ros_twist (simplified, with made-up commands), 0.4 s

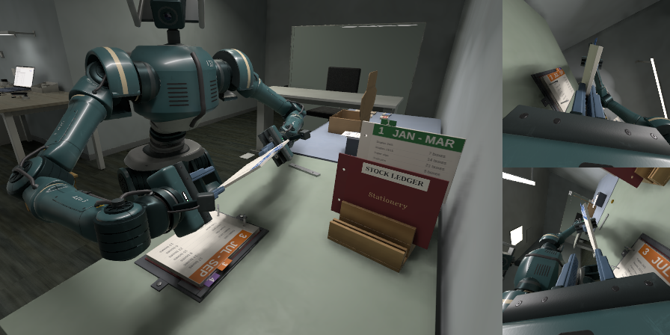R 455 -202 172, -31 95 -8, 56 11 -82, 33. L 390 25 151, 37 -93 3, -58 -20 79, 5. Base. Camera 849 -502 410, -64 66 -39, 72 70 1

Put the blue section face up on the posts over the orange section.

right_twist: {linear: {x: 0.000, y: 0.011, z: 0.008}, angular: {x: 0.04, y: -0.04, z: 0.02}}
right_gripper: {position: 0.033}
left_twist: {linear: {x: -0.015, y: -0.010, z: 0.021}, angular: {x: -0.09, y: 0.05, z: -0.14}}
left_gripper: {position: 0.000}
cmd_vel: {linear: {x: 0.000, y: 0.000}, angular: {z: 0.000}}
